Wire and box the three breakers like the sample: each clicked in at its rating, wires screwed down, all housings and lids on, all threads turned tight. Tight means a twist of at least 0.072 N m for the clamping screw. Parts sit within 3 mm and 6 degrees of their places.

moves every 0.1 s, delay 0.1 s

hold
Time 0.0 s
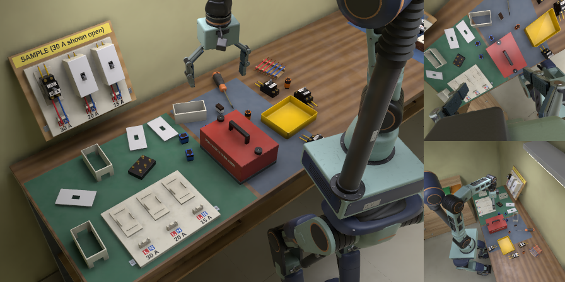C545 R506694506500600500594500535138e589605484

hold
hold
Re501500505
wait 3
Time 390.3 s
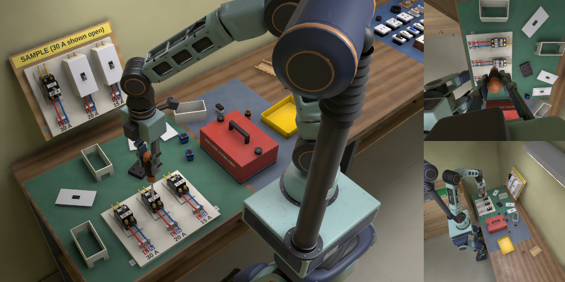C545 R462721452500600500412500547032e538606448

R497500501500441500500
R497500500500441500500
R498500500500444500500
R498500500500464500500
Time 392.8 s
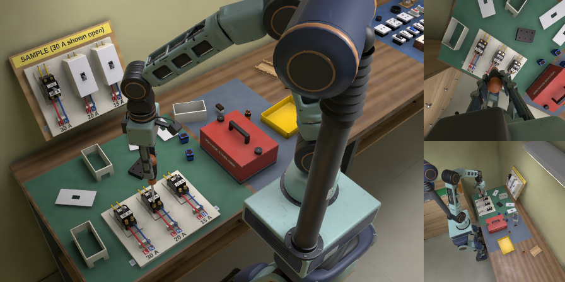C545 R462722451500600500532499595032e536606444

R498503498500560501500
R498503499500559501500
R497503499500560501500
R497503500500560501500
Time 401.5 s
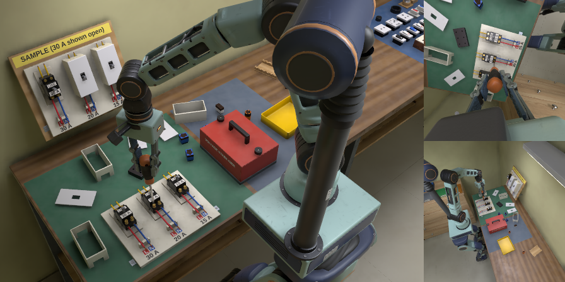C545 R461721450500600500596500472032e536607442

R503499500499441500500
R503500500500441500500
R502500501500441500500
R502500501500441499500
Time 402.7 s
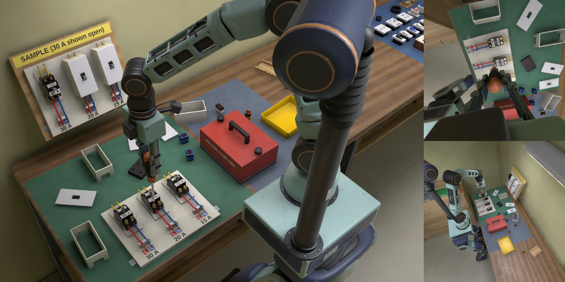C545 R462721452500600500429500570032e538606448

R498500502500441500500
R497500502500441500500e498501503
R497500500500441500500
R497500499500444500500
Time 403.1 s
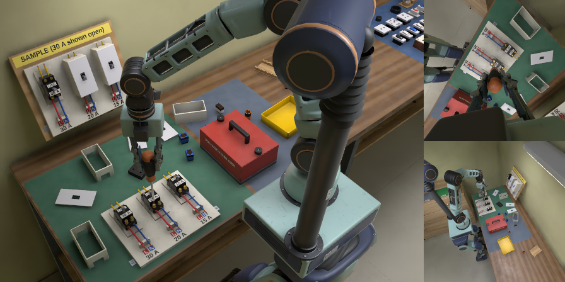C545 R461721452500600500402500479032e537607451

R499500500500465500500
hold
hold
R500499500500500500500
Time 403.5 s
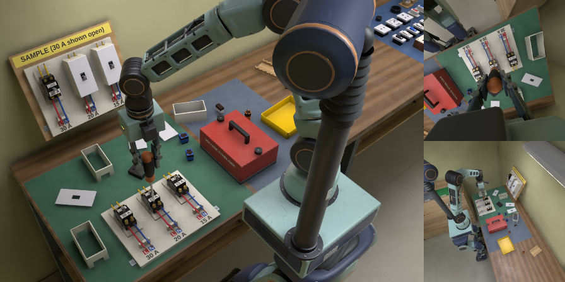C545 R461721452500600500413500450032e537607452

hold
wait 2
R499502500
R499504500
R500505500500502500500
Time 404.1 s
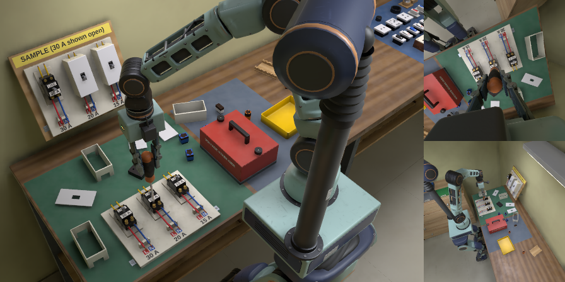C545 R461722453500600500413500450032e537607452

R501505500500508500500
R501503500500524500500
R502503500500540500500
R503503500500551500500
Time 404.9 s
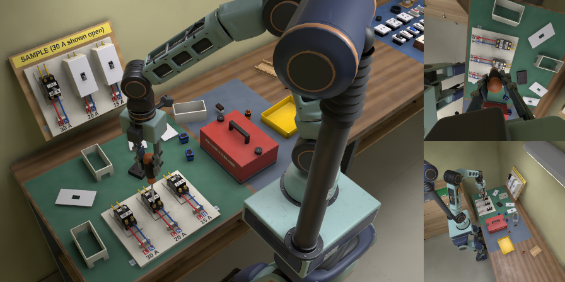C545 R462722452500600501422500562032e537607448

R501503498500559500500
R501503497500560500500
R500503497500560500500
R500503497500559501500
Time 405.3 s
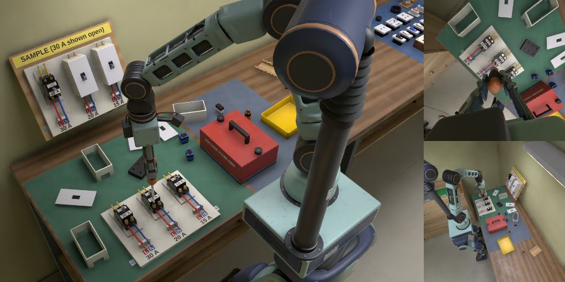C545 R462722451500600501498499600032e537607446

R499503497500560501500
R498503498499560501500
R497503499499560500500
R497503499500559501500
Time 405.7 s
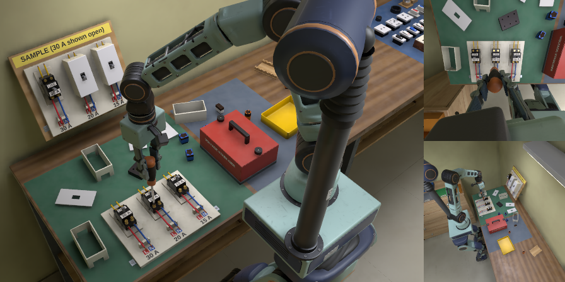C545 R462722450500600500569500573032e536607444

R498503499500559501500
R497503500500560501500
R497503500500559501500
R497503501500560501500
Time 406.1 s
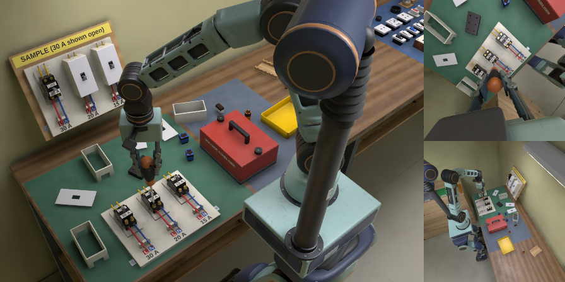C545 R461722450501600500599500483032e535607442

R498503501500560501500
R498503502500560501500
R498503502500556501500
R499503501500535501500
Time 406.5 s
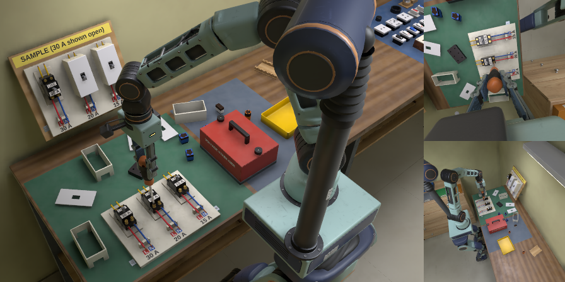C545 R460722451500600500559500419032e534607440

R500503500500513501500
R500503500
hold
hold
R499499500500496500500
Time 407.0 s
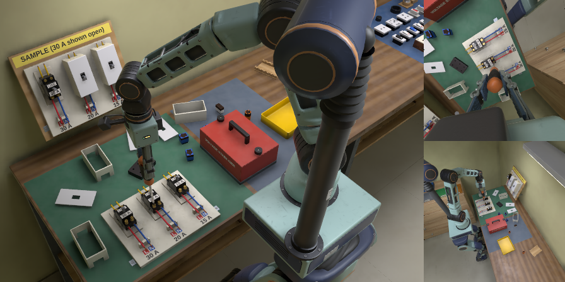C545 R460722451500600500541500409032e534607440

R500495499500490500500
R500494499500476501500
R501496498499461501500
R502499498499450500500
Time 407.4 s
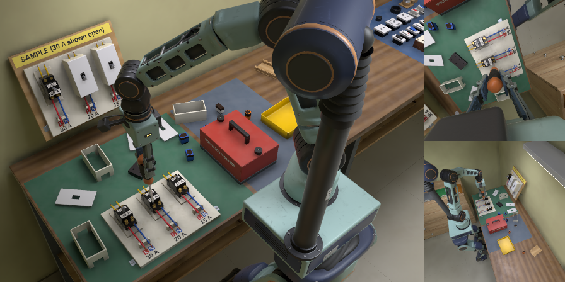C545 R460721451499600500564501423032e536607441

R502500499500445499500
R502500499500442500500
R502500499500441500500
R503500500500442500500
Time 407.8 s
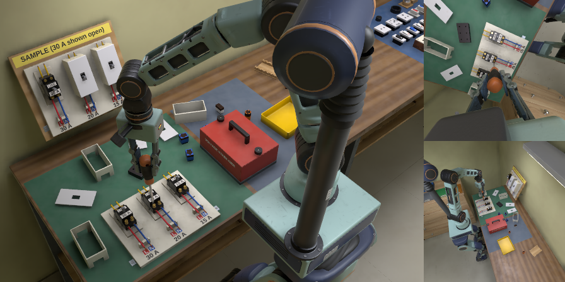C545 R461721450500600500599500484032e536607442

R503500500500441500500
R503500501500441500500
R502500502500442499500
R502500502500441499500
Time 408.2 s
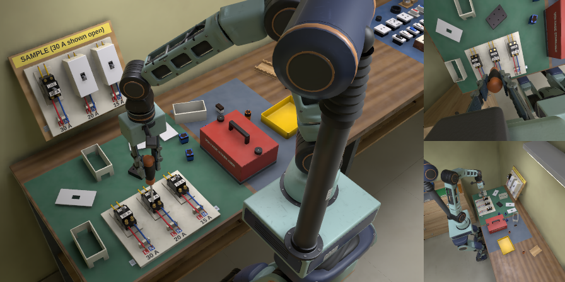C545 R462721450500600500568500573032e537606445

R501500502500440500500
R501500502500442500500
R501500503500442500500
R500500503500441500500
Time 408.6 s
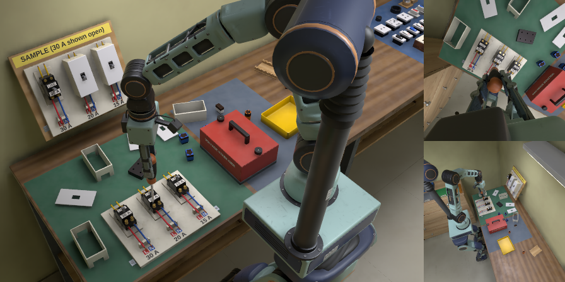C545 R462721451500600500486500599032e538606447

R499499502500441500500
R498500502500440499500
R498500502500441499500
R498500501499441500500
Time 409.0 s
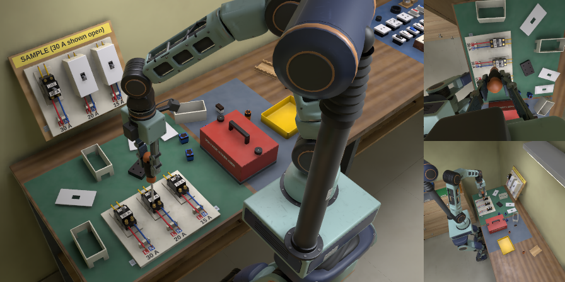C545 R462721452500600500421500561032e538606449

R498500501499441500500
R497500501500440500500
R497500500500445501500e499501502
R498500499500466501500
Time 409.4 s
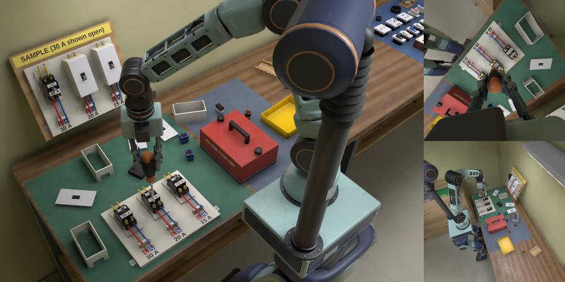C545 R461721453500600500405500468032e537607452

R500499499500487500500
hold
hold
hold
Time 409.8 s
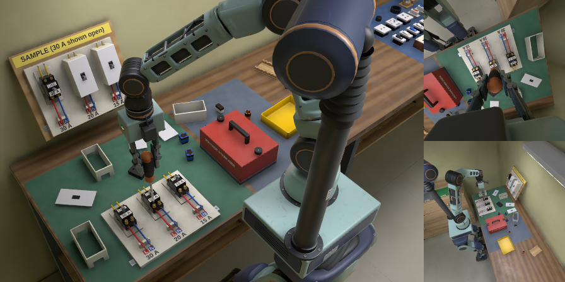C545 R461721452500600500414500449032e537607452

R500502500
R501504501
R501505501500503500500
R501504501500508500500
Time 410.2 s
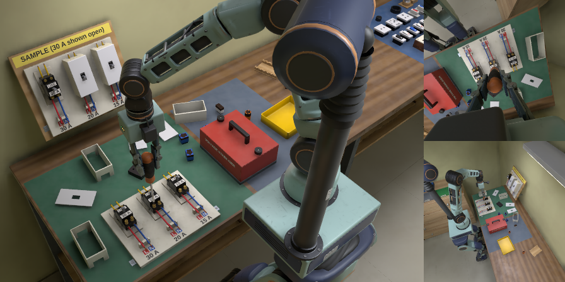C545 R461722453500600500413500450032e536607452

R501503500500524500500
R502503500500540500500
R503503499500551500500
R503503499500556500500
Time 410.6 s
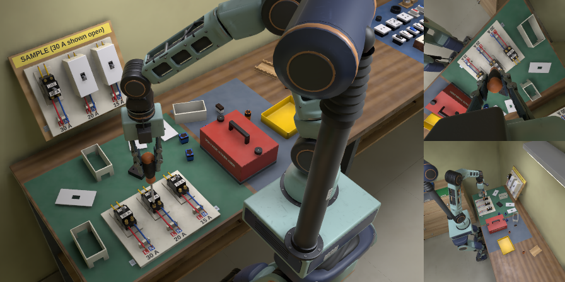C545 R462722453500600500400500500032e537607450

R503503499500559500500
R502503498500560499500
R502503498500559499500
R501503497500559500500
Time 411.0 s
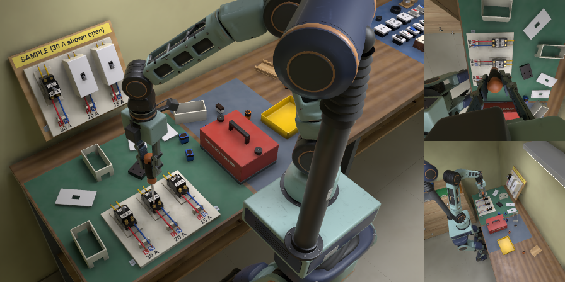C545 R462722452500600500436500577032e537607448

R501503497500559500500
R500503497500560500500
R499503497500560500500
R499503497500560500500
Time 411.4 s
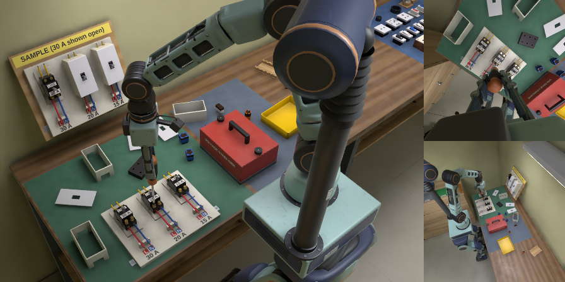C545 R463723451500600500519500598032e537606445

R499503498500560500500
R498503498500559500500
R498503499500559500500
R498503499500560500500
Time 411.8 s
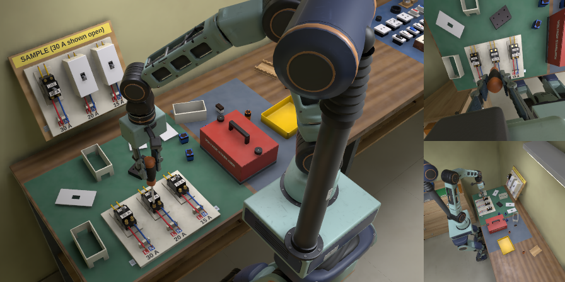C545 R462723450500600500588500548032e536607443

R498503500500560500500
R498503501500560500500
R498503501500560500500
R498503501500559500500
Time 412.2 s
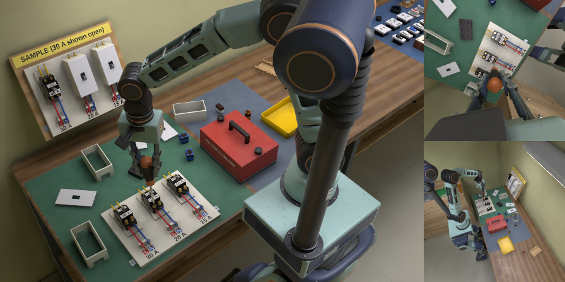C545 R461723450500600500596500473032e535607442

R498503502500560500500
R499503502500555500500
R500503501500535500500
R500503500501513500500
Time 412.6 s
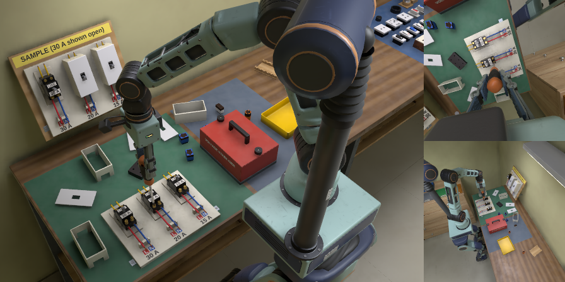C545 R460723451500600500544500410032e534607440

hold
R500503500500501500500
hold
hold
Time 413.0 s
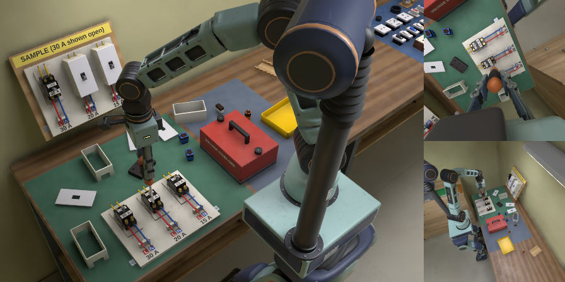C545 R460723451500600500542500409032e534607440

hold
R500499500500496500500
R500495499500490500500
R500494498500476500500
R501496498500461500500
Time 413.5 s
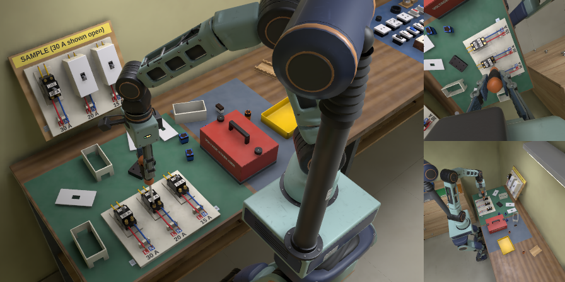C545 R460722451500600500548500412032e535607440

R501499498500450500500
R502500498499445500500
R502500499499442500500
R502500500500441500500
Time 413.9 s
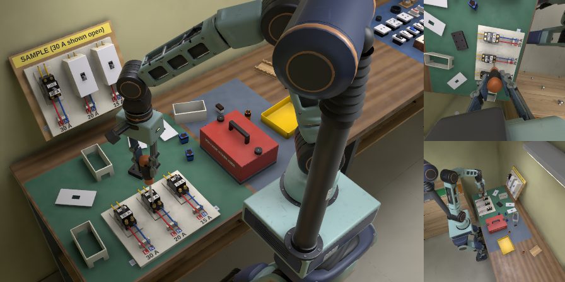C545 R460721450500600500593500463032e536607441

R503500500500440500500
R503500499500440500500
R503500501500442500500
R502500502500442499500
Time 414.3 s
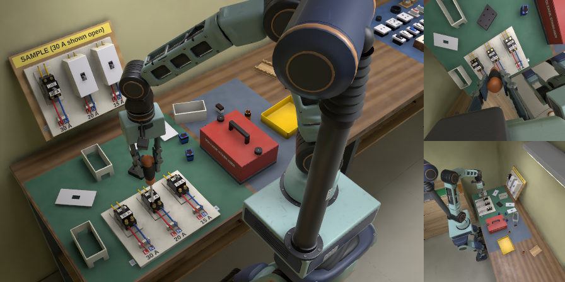C545 R462721450500600500587501549032e537606443

R502500502500440499500
R501500502500441500500
R501500502500442500500
R501500503500441500500
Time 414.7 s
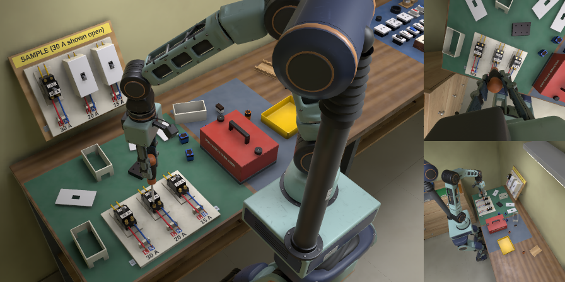C545 R462721451500600500508500600032e538606446

R500500503500440500500
R499500502499441500500
R498500502500441499500
R498500502500441500500
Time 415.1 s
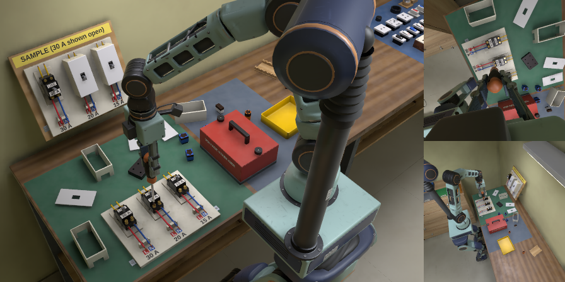C545 R462721452500600500427500569032e538607449

R498500501500441500500
R498500501500441500500
R497500500500441500500
R497500500499445500500e498501503
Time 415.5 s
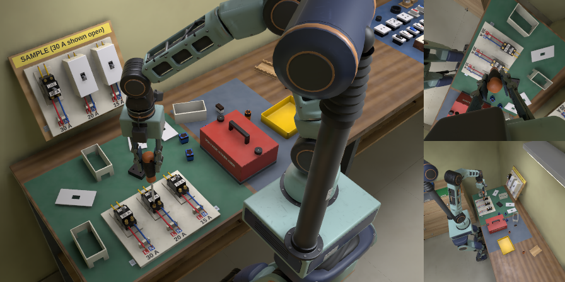C545 R461721452500600500401500488032e537607452

R498499500500465500500
R499500500500487500500
R500500500
hold
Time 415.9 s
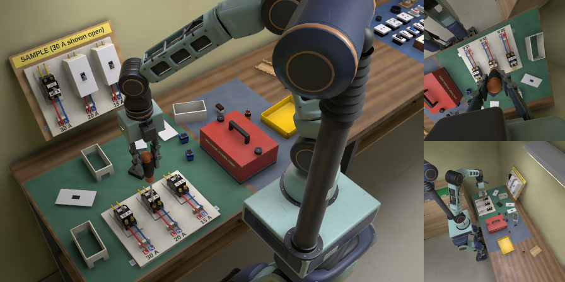C545 R461721452500600500415500448032e536607452

hold
R500502500
R500504501
R500505501500503500500
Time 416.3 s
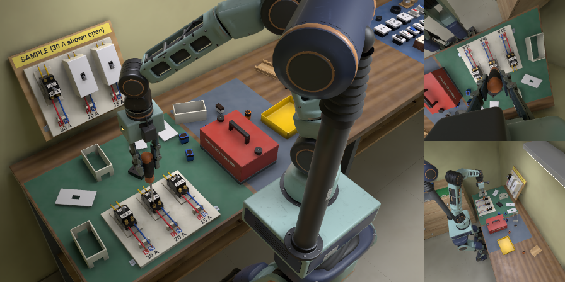C545 R461722453500600500414500448032e536607452

R501504500500508500500
R502503500500523500500
R502503500500540500500
R502503499500551500500
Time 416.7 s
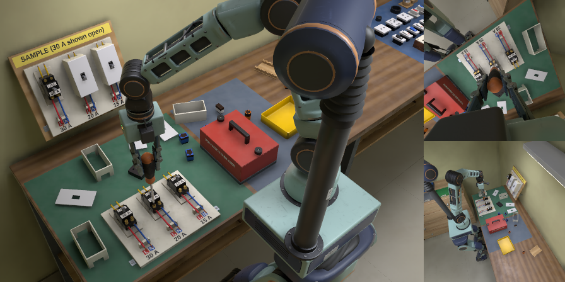C545 R461723453500600500402500479032e536607451

R503503499500557500500
R503503498500560500500
R502503498500560500500
R501503497500560500500
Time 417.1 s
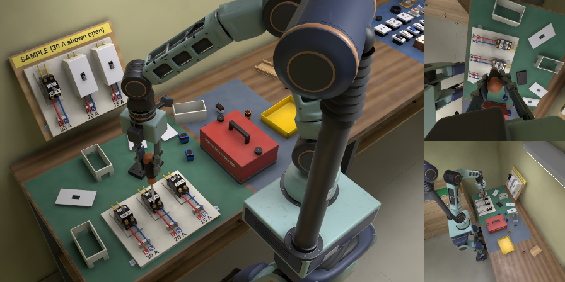C545 R462723452500600500420500560032e537607448

R501503497500560500500
R501503497500559500500
R500503497500560500500
R499503497500560500500
